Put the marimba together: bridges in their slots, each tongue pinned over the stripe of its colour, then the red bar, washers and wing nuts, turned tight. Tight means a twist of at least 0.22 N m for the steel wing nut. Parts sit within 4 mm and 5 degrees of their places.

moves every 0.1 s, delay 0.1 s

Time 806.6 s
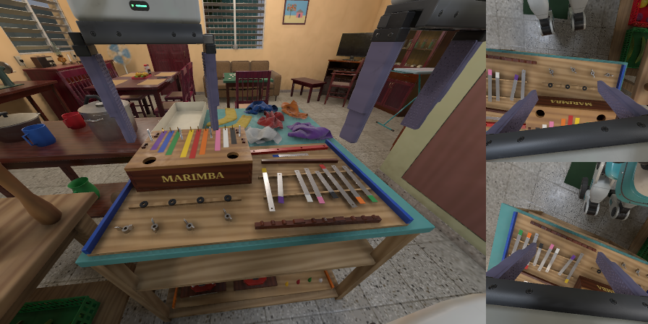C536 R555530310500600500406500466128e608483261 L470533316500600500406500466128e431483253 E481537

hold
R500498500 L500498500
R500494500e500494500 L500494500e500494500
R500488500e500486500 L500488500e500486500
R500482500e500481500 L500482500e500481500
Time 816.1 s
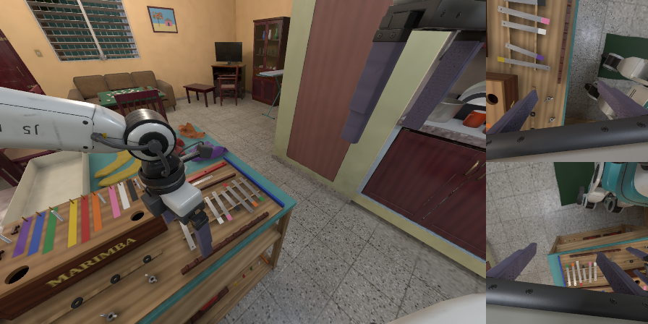C536 R555530310500600500406500466128e607483263 L466595302500600500581500441128e410499256 E481537

B500500433
B500500439
B500500446
B500500454
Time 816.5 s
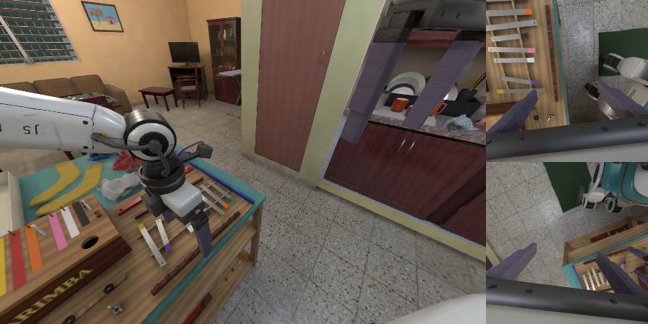C536 R555530310500600500406500466128e607483263 L466595302500600500581500441128e410499257 E481537

B500500463
R499500500 B500500473
L499500500 B500500483
R498500501 B501500493
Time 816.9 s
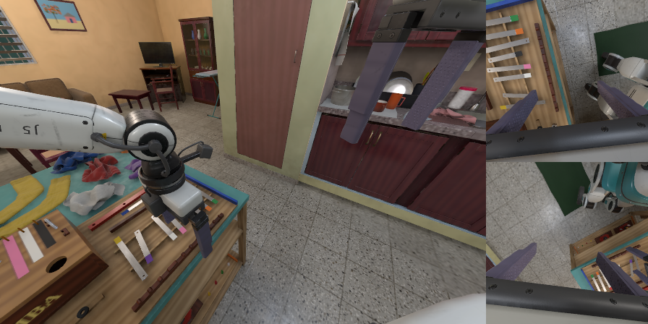C536 R555530310500600500406500466128e608483261 L466595302500600500581500441128e411499259 E481537

L499500500 B508500499
B523500500
B538500500
B546500500
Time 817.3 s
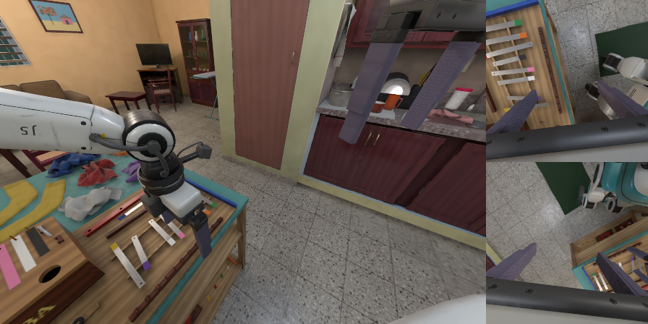C536 R555530310500600501406500466128e608483260 L465595303500600501581500441128e411499258 E481536

R500501502 B546500500
B538500499
B524500499
B508500502
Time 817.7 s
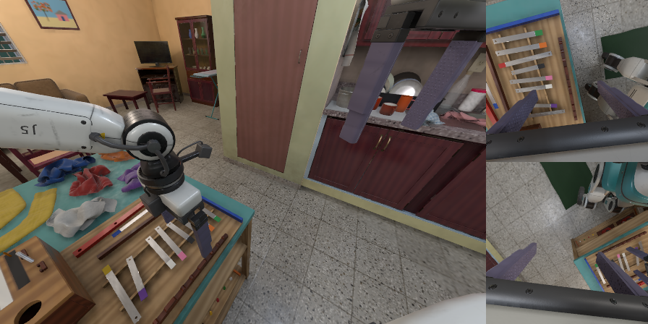C537 R555530310500600500406500466128e609483259 L466595302500600500581499441128e411499257 E481537

B499500511
B497500520
B499500519
B500500509
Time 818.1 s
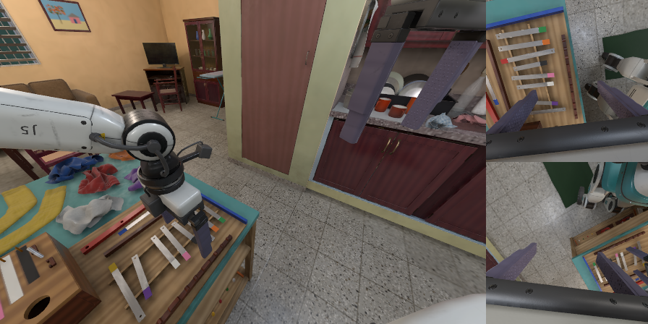C536 R555530310500600500406500466128e608483260 L465595302500600500581500441128e411499260 E481537

hold
hold
hold
hold
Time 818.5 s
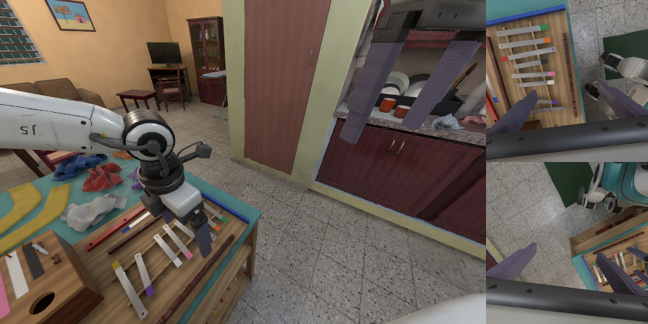C536 R555530310500600500406500466128e608483261 L465595302500600500581500441128e411499259 E481537

E504501
E521505
E549512
E582520
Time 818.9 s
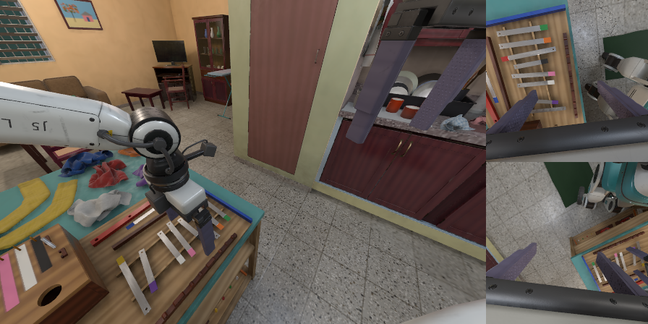C537 R559530307500600500404500471128e609483256 L469595304500600500578500437128e412499263 E483537

E612527
E632532
E640534
E634533
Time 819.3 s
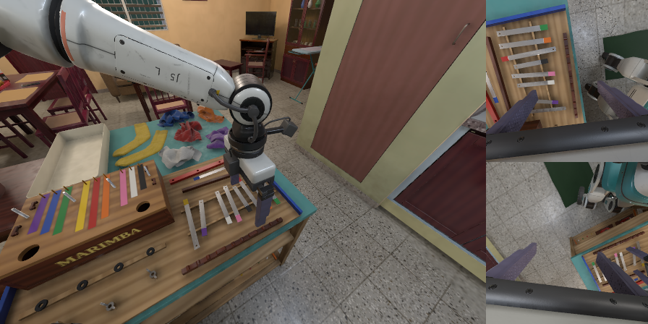C544 R589527272500600500402500518128e610480203 L508592311500600500539500408128e439496301 E511544

E616529
E587522
E552513
hold
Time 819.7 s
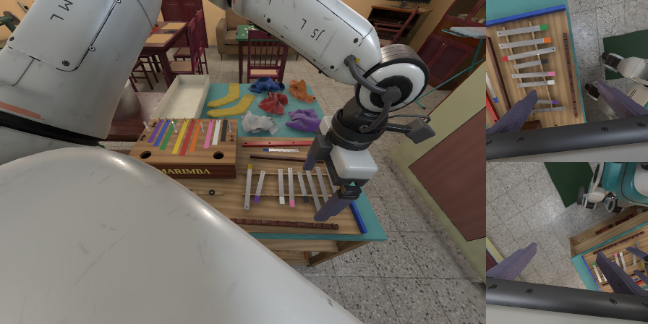C551 R599525227500600500422500562128e584478156 L545590299500600500492500400128e479494323 E539551

hold
hold
hold
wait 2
L498509499500500500460
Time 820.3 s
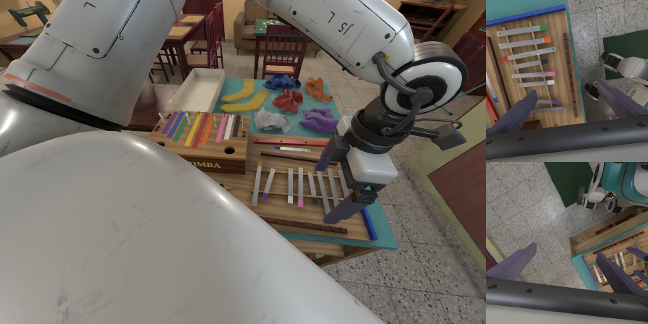C551 R598525222500600500425500566128e580478152 L549589297500600500487500401128e484493324 E542552

L495521499500500500460
L492533499500500500460
L490542498
L489547497500500500460
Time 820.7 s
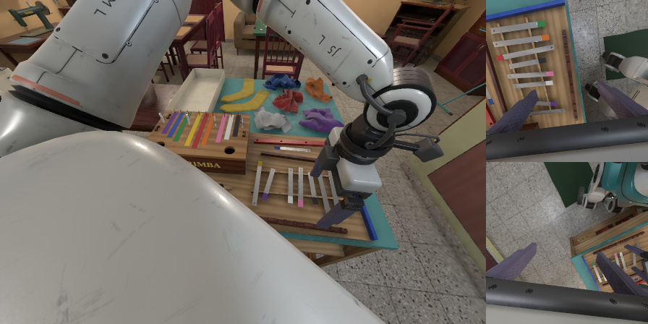C551 R598525222500600500425500566128e580478152 L547598296500600500487500401122e486497325 E542552

L489548498500500500460
L489547498500500499460
L489545498500500499469e509528507
L492535498e503531511
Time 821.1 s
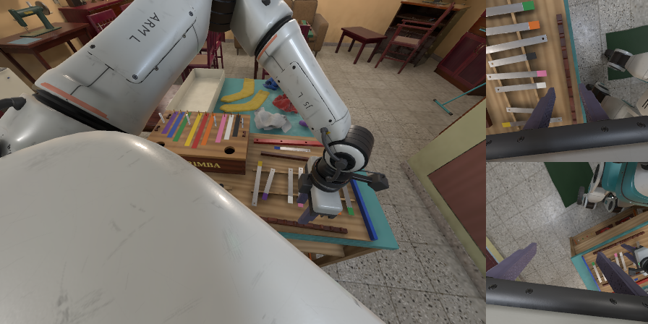C551 R598525222500600500425500566128e580478152 L542619295500600500486500401042e491505327 E542552

L496524499e500528510
L499512500500500500500
L499504500
L500500500
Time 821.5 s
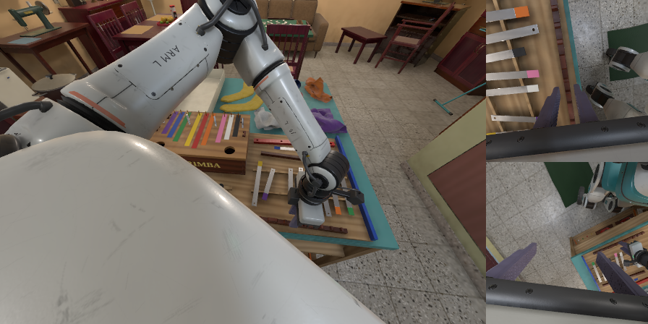C551 R598525222500600500425500566128e580478151 L539631295500600500487500401030e492517331 E542552

hold
L500501500
L498511500
L497522500e501518504
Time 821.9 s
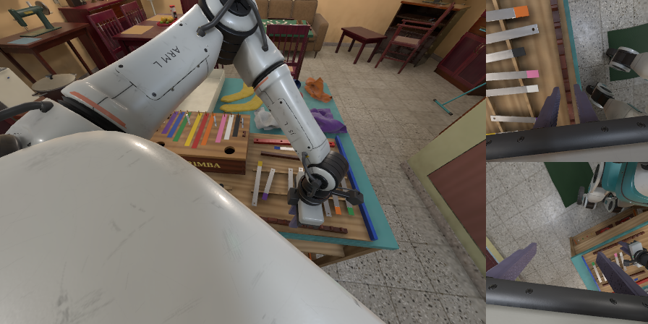C551 R598525222500600500425500566128e580478152 L539632295500600500487500401030e492517331 E542552

L498525500e500528506
L499522500e498527506
L500513501e499517503
L500504500
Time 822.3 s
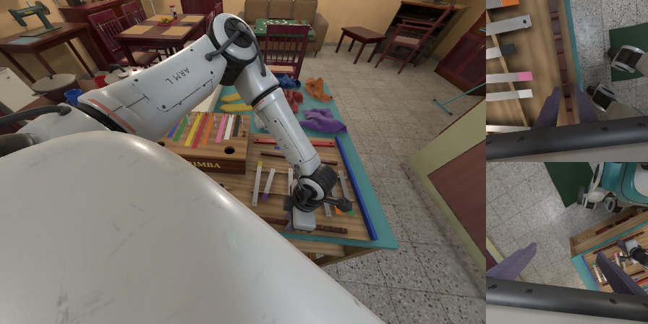C551 R598525222500600500425500566128e580478152 L538642295500600500487500401030e493527332 E542552

hold
L500500500500500500470
L500500500
hold
hold
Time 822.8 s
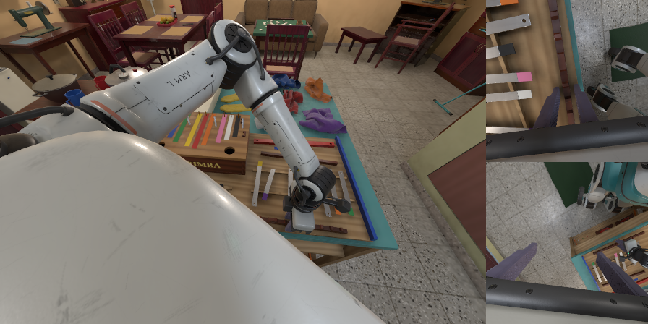C551 R598525222500600500425500566128e580478151 L538642295500600500487500401030e492529333 E542552

hold
hold
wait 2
L498489502
L494479507
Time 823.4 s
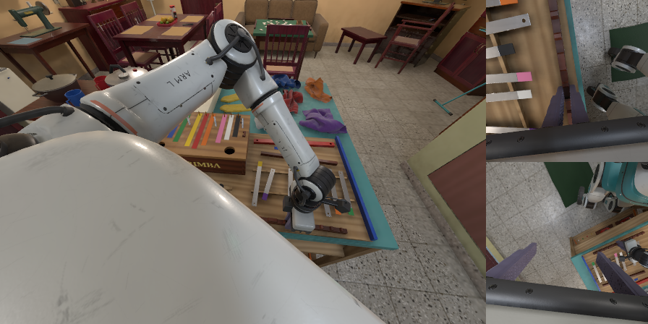C551 R598525222500600500425500566128e580478151 L538642295500600500487500401013e492529333 E542552

L482477518501500500500
L471480530502499500500e460487517
L465481536503499500500e448494520
L464481537e442501518
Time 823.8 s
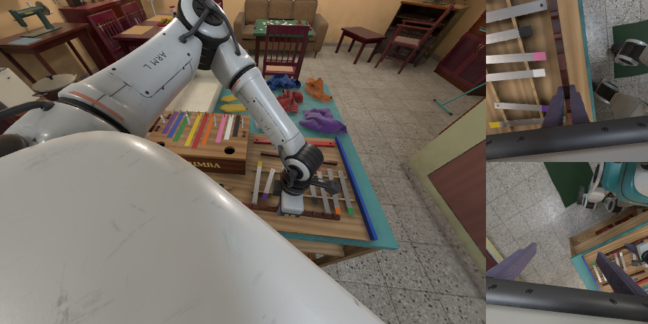C551 R598525222500600500425500566128e580478152 L529632304501600502487502401013e481522338 E542552

L465481537503500501500e442500513
L465481536503499501500e441502508
L464481536503499501500e443501502
L464481537503499501500e442503498
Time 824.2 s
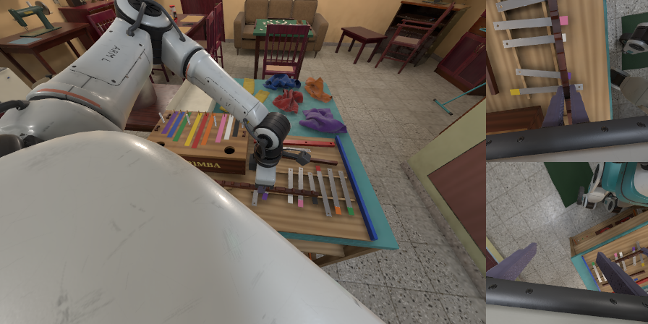C551 R598525222500600500425500566128e580478152 L513623320501600506488506401013e454522344 E542552

L465481537503499501500e442506494
L465481537503499501500
L464481537503499501500
L464481537503499500500
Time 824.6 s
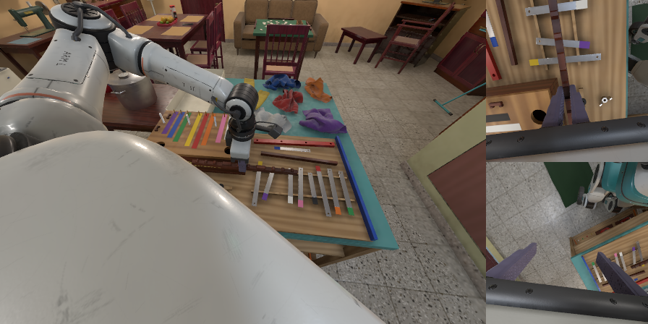C551 R598525222500600500425500566128e580478151 L497615337500600509489509401013e429524341 E542552

L465483537503499500500
L464485538503500501500
L463489539503500501500
L462493539504499501500
